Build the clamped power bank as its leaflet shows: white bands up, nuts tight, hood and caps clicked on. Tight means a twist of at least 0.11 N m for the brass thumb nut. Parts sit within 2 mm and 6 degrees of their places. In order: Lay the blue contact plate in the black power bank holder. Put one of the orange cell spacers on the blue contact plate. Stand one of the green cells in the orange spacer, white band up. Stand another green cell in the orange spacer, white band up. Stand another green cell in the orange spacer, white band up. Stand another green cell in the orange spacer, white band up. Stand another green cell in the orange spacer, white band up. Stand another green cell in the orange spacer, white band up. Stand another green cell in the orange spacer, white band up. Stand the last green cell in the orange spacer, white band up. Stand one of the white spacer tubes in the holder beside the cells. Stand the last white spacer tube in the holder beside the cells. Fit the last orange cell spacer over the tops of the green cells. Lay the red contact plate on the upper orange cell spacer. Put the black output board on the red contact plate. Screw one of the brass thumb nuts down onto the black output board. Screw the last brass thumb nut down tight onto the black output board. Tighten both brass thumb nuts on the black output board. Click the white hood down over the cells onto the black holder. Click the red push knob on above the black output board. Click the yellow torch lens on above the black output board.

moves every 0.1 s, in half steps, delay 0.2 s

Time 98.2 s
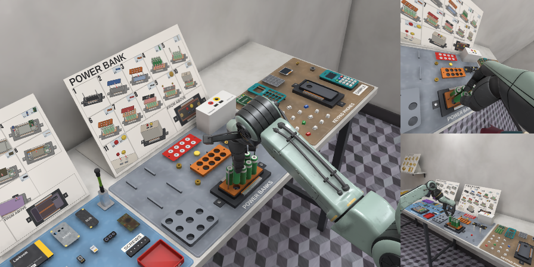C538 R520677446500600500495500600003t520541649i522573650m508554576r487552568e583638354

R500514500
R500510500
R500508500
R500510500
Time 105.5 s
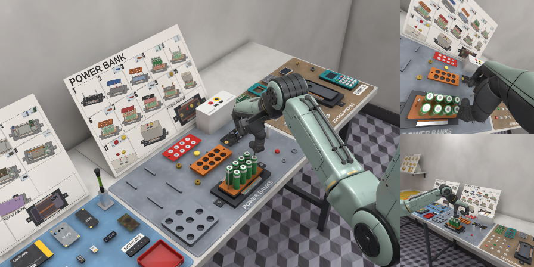C538 R529678471502600502454499589015t522532628i523579630m508552590r487549580e577637366

R512508531498484502500t500496500i500499500
R512510531498486502500t501498499i501496499m500500498r500500498
R514510533500486500500t500499500i500499500m499500500r500499500
R514510533500486500500t500504500
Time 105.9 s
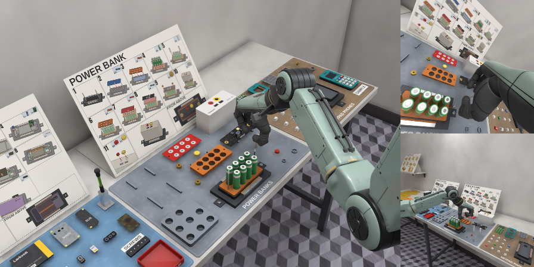C538 R531680477501600501445500583014t522531628i523577630m508552589r487549580e576637373

R512508533500486500500t500504501m500500501r500500501
R512508531500484500500t500501500i500499500
R512508531500484502500t500502499i500497499m500500499r500501498
R514510533498486502500t500502500i500500501m500501500r499500500
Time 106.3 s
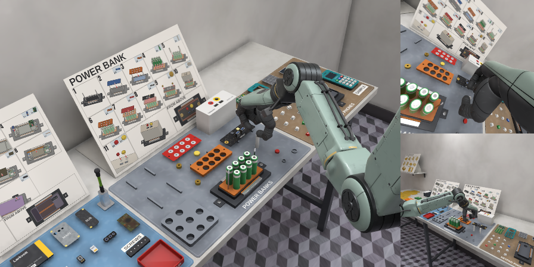C538 R534683485501600501435500576010t522535629i523576630m508552589r487548580e575635381

R512512533498486500500t500502500i500499500r500499500
R512514531500486500500i500502500m500500501r500500501
R509520523500490500500i500501500
R505524512500494500500
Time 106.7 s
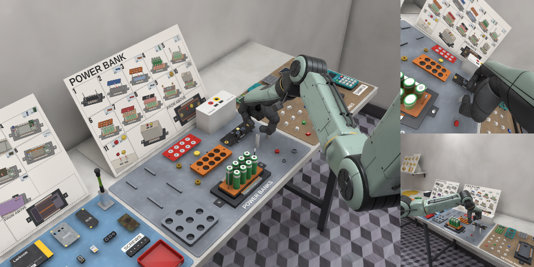C538 R537686492500600500426500568008t522537629i524576630m508552589r487548580e575632390

R502516504
hold
hold
R500512500
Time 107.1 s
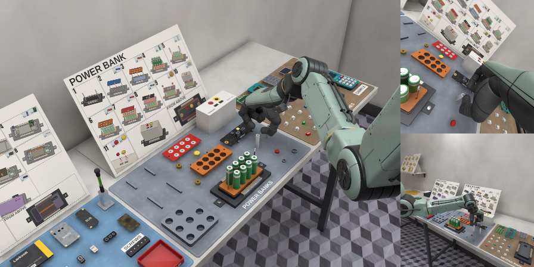C538 R538689493500600499425500566009t522537629i524576631m508552590r487549580e576631392

R500526500
R500528500
R500522500
R500516500502500502500
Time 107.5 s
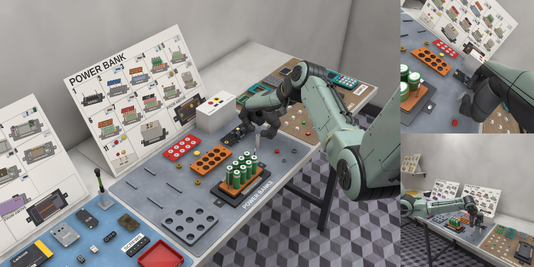C538 R538693493500600499425501566009t522537629i524576631m508552590r487549580e576631392

R500512500
R500506500
hold
Rt500501500i500498500
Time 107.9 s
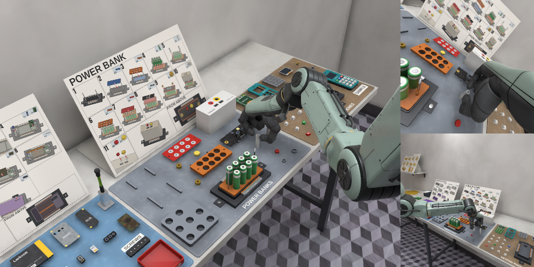C538 R538696494499600500425499566009t522537629i524576631m508552590r487549580e576631392

Rt500504500i501495500
hold
Rt500503500i501495500
Ri500495500
Rt500502500i500495500
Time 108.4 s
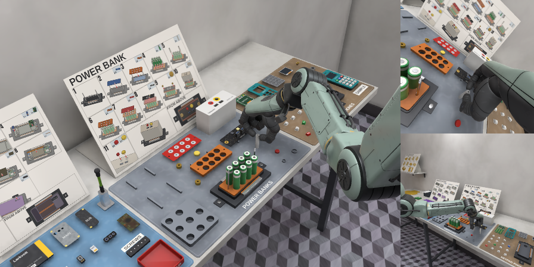C538 R538696493499600500425499566002t522541629i525571631m508552590r487549580e576632392

Rt500503500i500495500
Rt500500499i500499499
Rt501502498i501497498m500500497r500500497
Rt501505497i501495496m500500496r500500496
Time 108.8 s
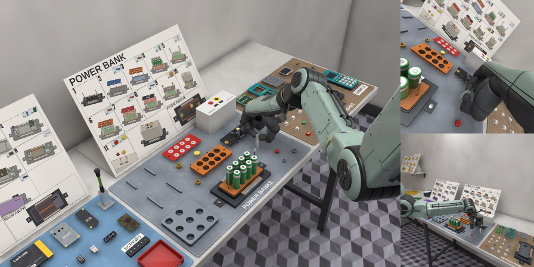C538 R538696493499600500425499566000t522541629i524568632m508552590r487549580e576631392

Ri501496497
R500492500t500506498i501495498m500500496r500500497
R500484500m500500496r500500497
R500476500m500500496r500500497
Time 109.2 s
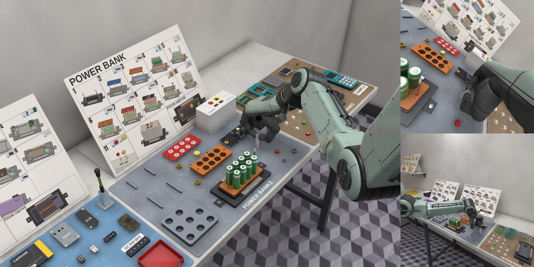C538 R538695493499600500425499566000t523542628i525567630m508552585r487549576e576632392

R500468498m500500496r500501497
R499458490i501494497m500500496r500501497
R497452480
R492448458t501506498m500501497r500501497
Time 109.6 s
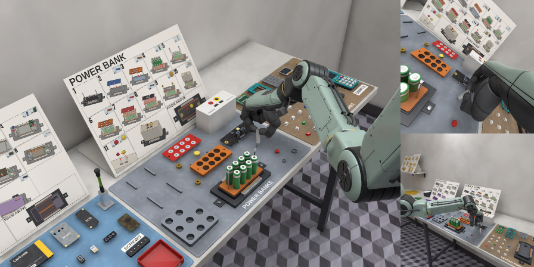C538 R538688493499600500425499566000t522542628i525567631m508552580r487550572e576632391

R487446437
R486446423
R486446421m500501499r500501498
R486454427
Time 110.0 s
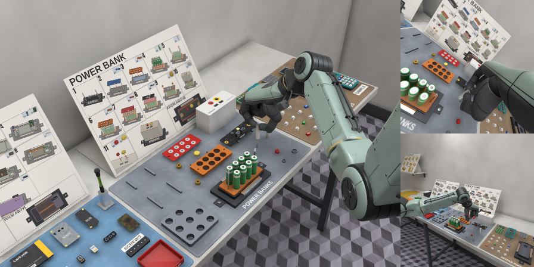C538 R536676480499600501425499566000t523542628i525567631m508553577r486551569e576635380

R489466439
R492488462
R495508482
R498512494
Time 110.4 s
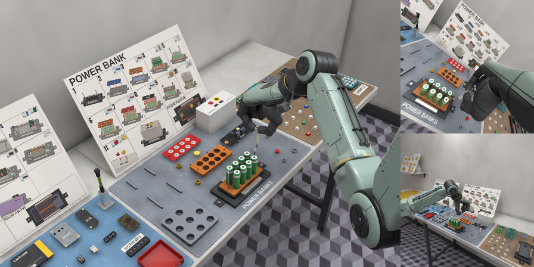C538 R533669467499600501425499566000t523542628i525567631m508554576r486551567e577637370

R500506498498500500500
R500500500
hold
hold
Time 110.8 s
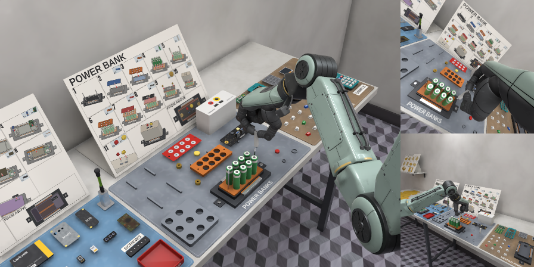C538 R533670466499600500425500566000t523542628i525567631m508554576r486551567e578637369

R500504500500500502500
R500506502502500504500
R500506502504500506500
R500506500504500506500
R500508500
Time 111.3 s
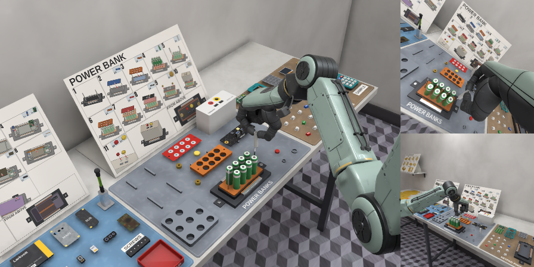C538 R533671466497600501425497566000t523542628i525567631m508554576r486551567e578637368

R498510500502500502500
R498512500
R500514500
R500520500
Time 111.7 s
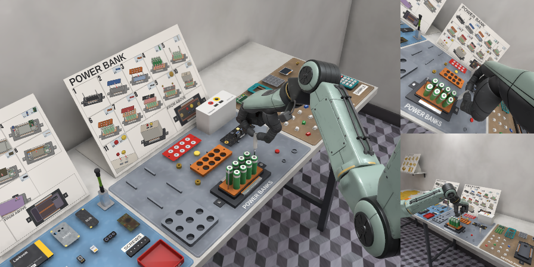C538 R533673466495600502425494566000t523542628i525567631m508554576r486551567e578637367

R500530500
R500542500
R500552500
R500546500
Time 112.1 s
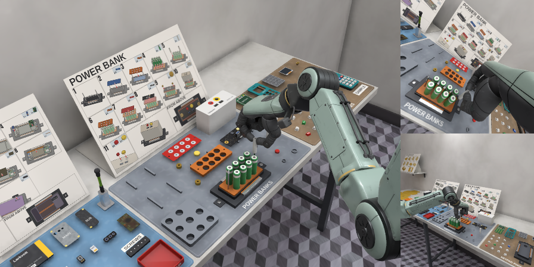C538 R533679467495600502425494566000t523542628i525567631m508554576r486551567e579637366

R500534500
R500522500
R500516500
hold
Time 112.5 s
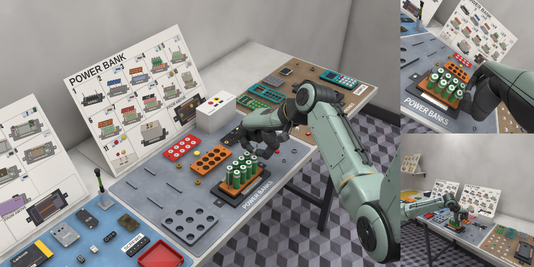C538 R533688466495600502425495566000t523542628i525567631m508554576r486551567e579638365

hold
hold
Rt500503499i500497499
Rt500500499i500499500
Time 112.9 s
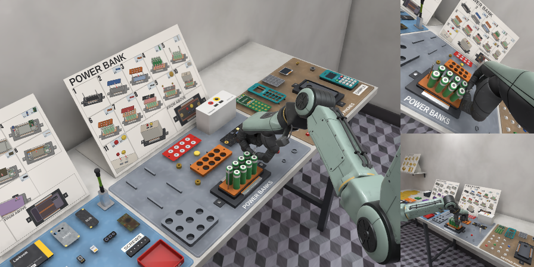C538 R533689466495600503425494566000t523542628i525567631m508554576r486551567e579638365

Rt500499500i500501500
hold
Rt500499500i500501499
Rt500499500i500501500
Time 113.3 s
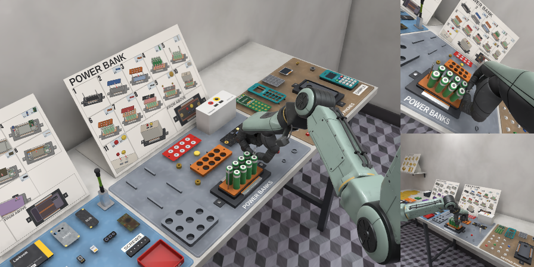C538 R533689467495600503425494566001t523541628i525568631m508554576r486551567e579638365

Rt500495500i499505499m500500501r500500501
Rt500494500i499508500m500499506r500498506
Rt500496500i499506500m500498509r500497508
Rt500500501m500498509r500497508
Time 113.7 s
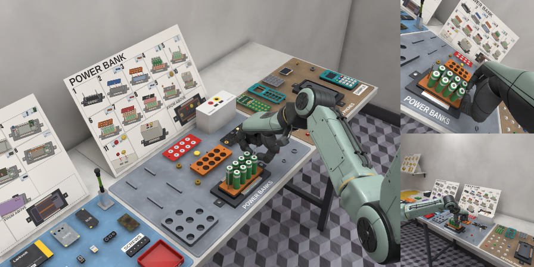C538 R533689467495600503425494566008t522537628i524573630m508554578r487551569e579638365

Rm500500507r500499506
Rr500500504
R500490500
R500474500m500500501r500500502
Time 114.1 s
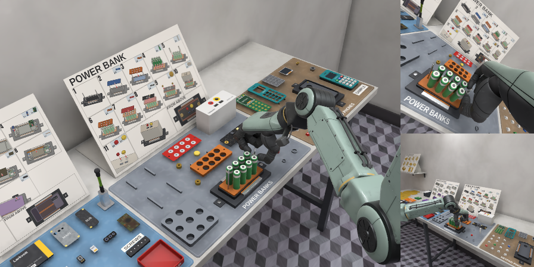C538 R533689467495600503425494566009t522537629i524576631m508552588r487548578e579638365

R505464512m500500501r500500501
R514466537500500498500
R523480563498500498500
R531498584496500496500
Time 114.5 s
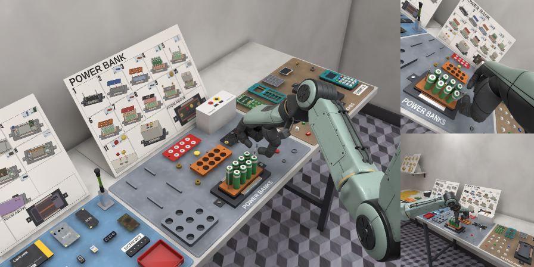C538 R534683470495600503425494566008t522537629i524576631m508553589r487548580e578637368

R537508594
R539510596498500496500
R535510590498500496500
R530512580500500496500
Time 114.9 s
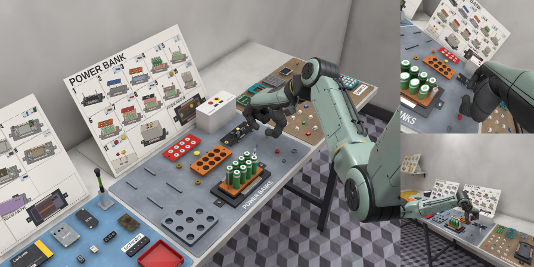C538 R543684493498600500425499566008t522537629i524576631m508553589r487548580e577633388

R523516559
R512520533
R505518510
R502510500
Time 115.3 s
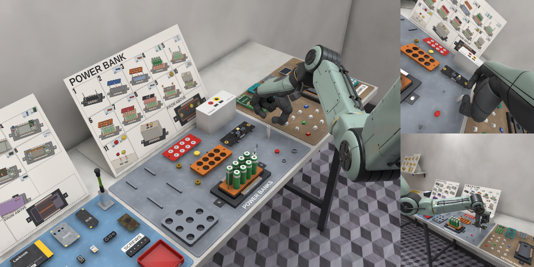C538 R547687503499600499425500566008t522537629i524576631m508553589r487548580e578628402

hold
R498500500500500498500
hold
hold
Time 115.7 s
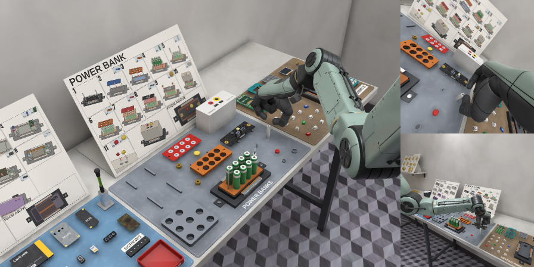C538 R547689503500600500425500566008t522537629i524576631m508553589r487548580e578628402

R500514500
R498526500
R498528500
R500522502
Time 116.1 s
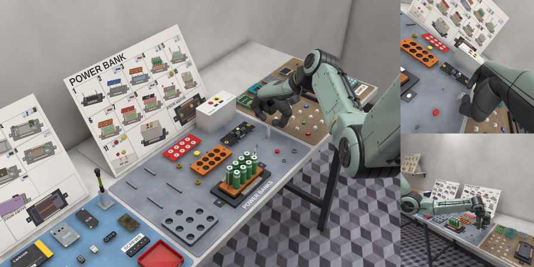C538 R547692504500600500425500566008t522537629i524576631m508553589r487548580e578627402

R500518500
R500512500
R500506498
hold
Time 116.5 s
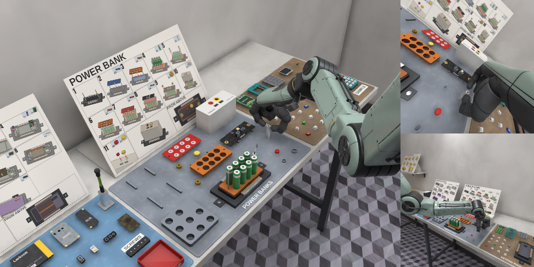C538 R547696504500600500425500566008t522537629i524576631m508553589r487548580e578627403

hold
Rt500501500i500498500
Rt500504499i500495500
hold
Ri501495500
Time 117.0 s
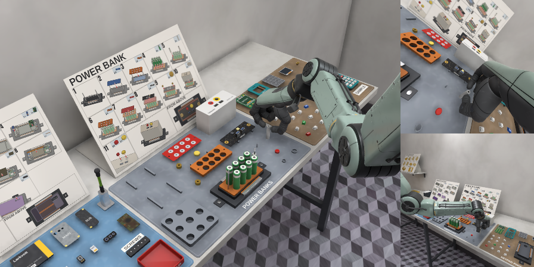C538 R547696504500600500425500566006t522538629i524574631m508553589r487548580e578627402

Rt500502500i501495500
Rt500502500i501495500
Rt500499500i500498500
Rt500500499i500499499
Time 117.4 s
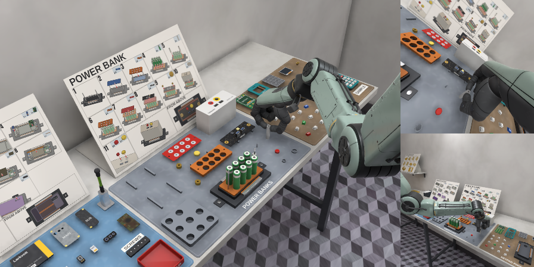C538 R547696504500600500425500566000t522541629i525568631m508553589r487548580e578627402

Rt500503498i500497497m500500497r500501497
Rt501506498i501495497m500500496r500500496
R500498500i501496498
R500492500t501505498i501495498m500500496r500500497
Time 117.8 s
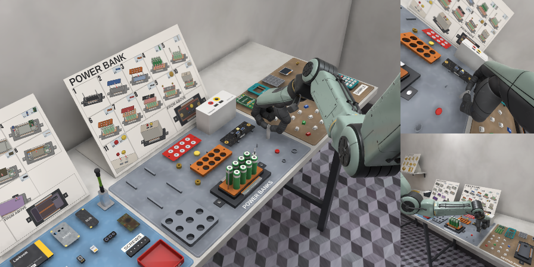C538 R547696504500600500425500566000t522541628i525567630m508553587r486549577e578627402

R500484500t500505498m500500496r500500497
R500474500m500500496r500500497
R500466500m500500496r500501497
R494456492i501494498m500500496r500501497
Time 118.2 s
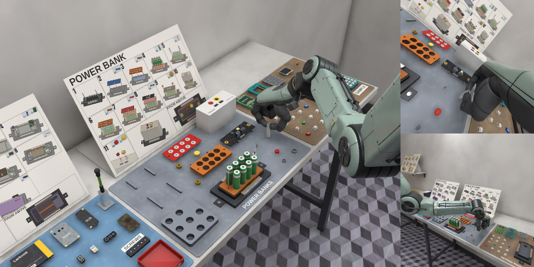C538 R547693504500600500425500566000t523542628i525567630m508553582r487549573e578627402

R489450479500502500500
R474454455m500501497r500501497
R462460432498502500500
R454468417
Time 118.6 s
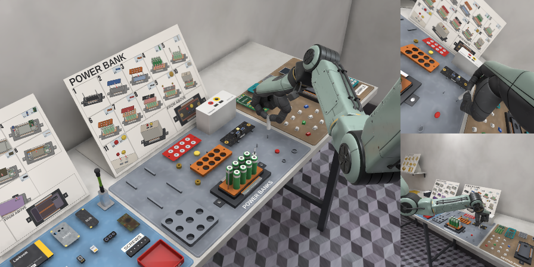C538 R544682499500600501426500567000t522542628i525567631m508553578r486550570e577630396

R453474413498502500500t501505498m500500499r500501498
R451478413
R451478413498502502500
R451478413
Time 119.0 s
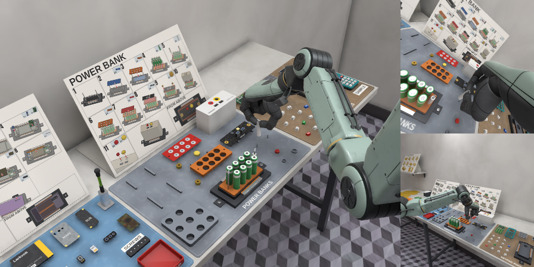C538 R532675478500600500427500568000t523542628i525567631m508554576r486551567e576635380

R453478413498502500500
R453478413
R453480413
R456484423500502502500
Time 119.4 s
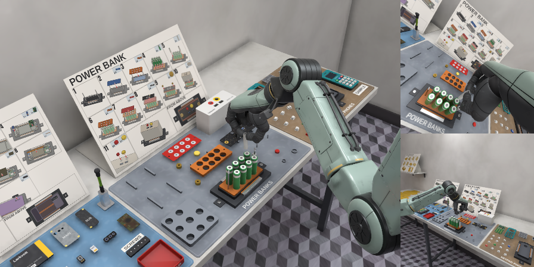C538 R522670458500600500428500570000t523542628i525567631m508554576r486551567e577637366

R463490436
R476502457
R487514477498500500500
R494512492
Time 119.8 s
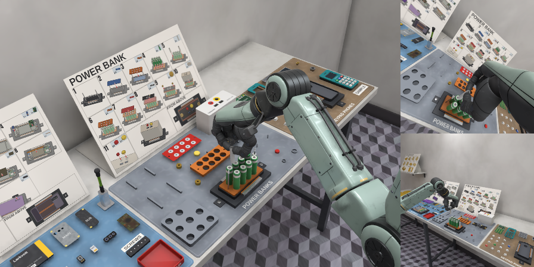C538 R515668446500600501429499570000t523542628i525567631m508554576r486551567e580638357

hold
hold
hold
R500502500502500502500
R500504500504500504500
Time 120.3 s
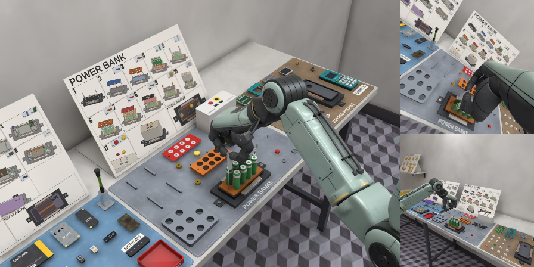C538 R515670445500600500429500570000t523542628i525567631m508554576r486551567e581638356

R500504500506500504500
R500504500506500504500
R500506500504500506500
R500506500506500506500
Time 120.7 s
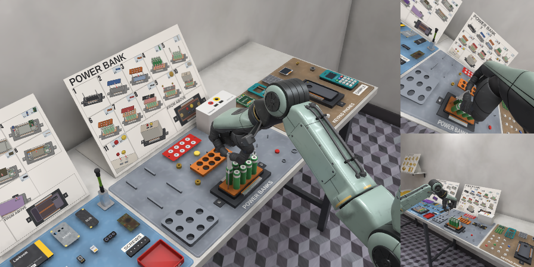C538 R514671446497600503429495570000t523542628i525567631m508554576r486551567e582638354

R500506500
R500506500504500502500
R500510500
R502514500
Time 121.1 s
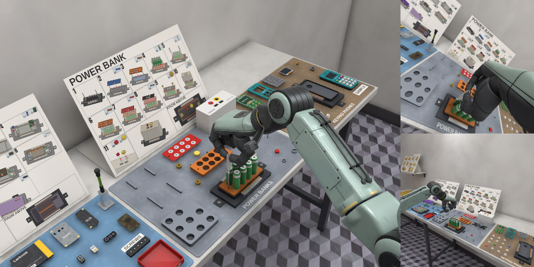C538 R514672446494600506429491570000t523542628i525567631m508554576r486551567e584638351

R500518500
R500524500
R500540500
R500554500
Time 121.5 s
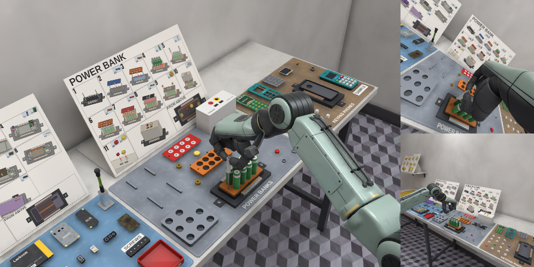C538 R514676446493600507429491570000t523542628i525567631m508554576r486551567e584638350

R500552500
R500540500
R500526500
R500516500
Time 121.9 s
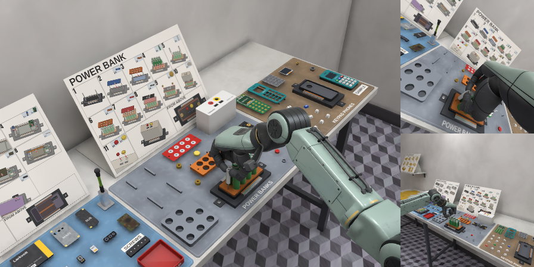C538 R514686446494600507429491570000t523542628i525567631m508554576r486551567e585637349

R500508500
hold
hold
Rt500504499i500496498
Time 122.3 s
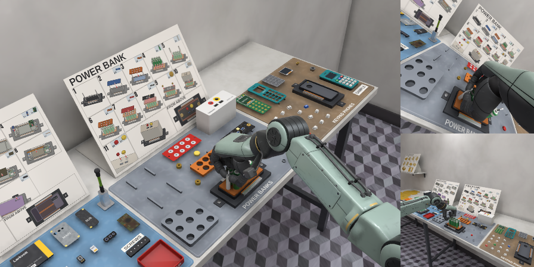C538 R514689446493600507429490570000t523542628i525567631m508554576r486551567e585637349

Rt500501499i500498499
Rt500499500i500501500
hold
Rt500499500i500501500
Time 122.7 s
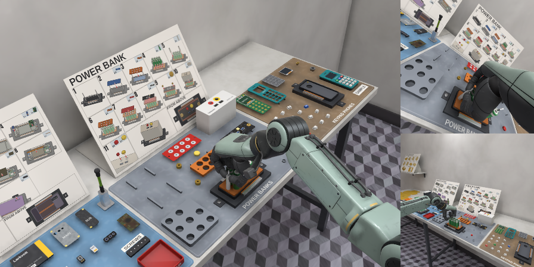C538 R514689446493600507429490570000t523541628i525567631m508554576r486551567e585637349

Ri500501500
Rt500497500i500503500
Rt500494500i499507499m500499504r500499504
Rt500494500m500498508r500499506
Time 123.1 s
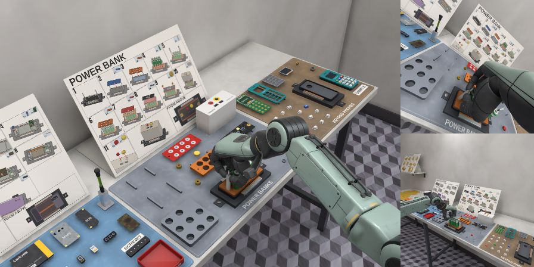C538 R514689446493600507429490570004t523539628i525570631m508554576r486551567e585637349

Rt499497501m500498509r500499506
Rt500501500m500500507r500499507
Rt500503500m500501506r500499506
R500496500t500502500r500499505
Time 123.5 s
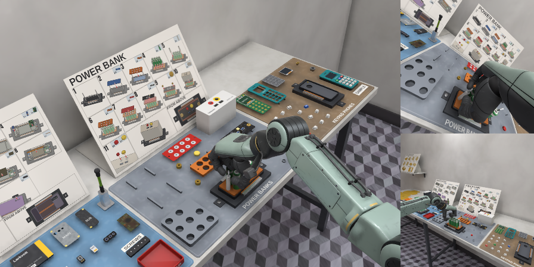C538 R514689446493600507429490570010t522535629i524575630m508552585r487550574e585637349

R500482500r500499503
R500468500
R500452500
R500442500
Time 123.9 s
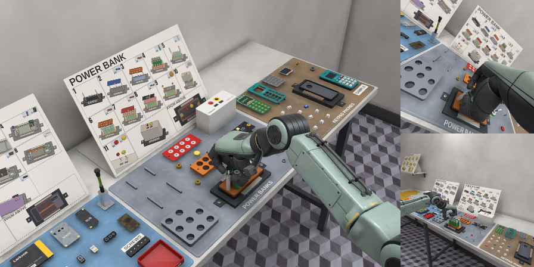C538 R514685446493600507429490570008t522537629i524576630m508552589r487548579e585637349

R500444500
R500456500
R500476500
R500492500
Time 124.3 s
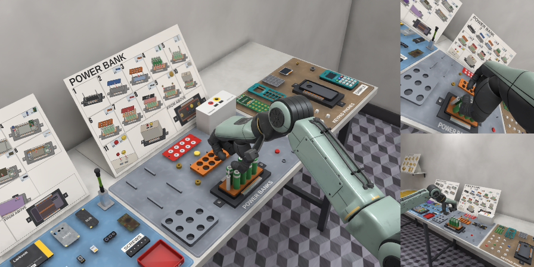C538 R514673446493600507429490570008t522537629i524576630m508552589r487548580e584638350

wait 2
Ri500500501
Rt500497505i500504506m499500505
Rt500483516i500520517m498506527
Rt501468520i502537519m498533551
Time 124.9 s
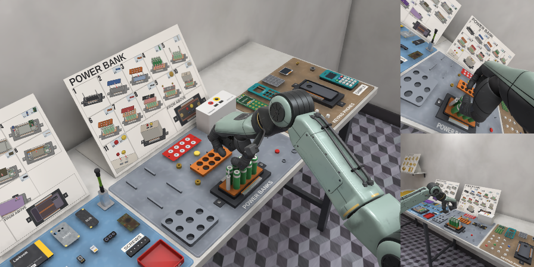C538 R514673446493600507429490570011t522535632i523579635m508552592r487548580e584638351

Rt499459513i504538511m501560551
Rt499469504i504524502m502560532
Rt497483499i505510499m501542510
Rt498493499i504506499m501520501
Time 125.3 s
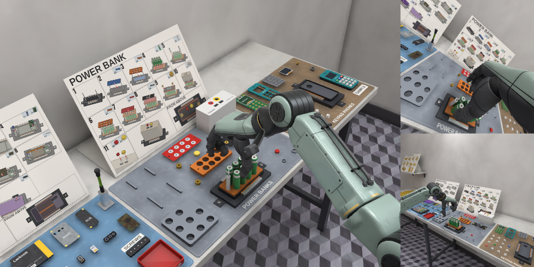C538 R514673446493600507429491570099t522494649i527619651m507606649r487548580e584638351

Rt498497499
R500500504t499502500i501498500m500499499
R493496516t500506501i500495500m500493500
R488494529498498498500t500509501i500493500m500490500
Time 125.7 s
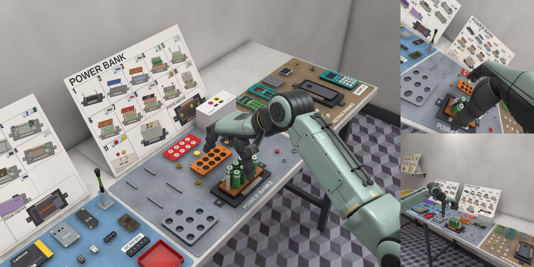C538 R514673446493600507429490570113t519489648i530620651m508623650r487548580e584638351

R486500537496498498500t500510500i500494498m500489500
R486504539496500498500t500511500m500489500
R486508537498500498500t500511500i500495499m500489500
R486508537498498498500t500511500i501493500m500489500
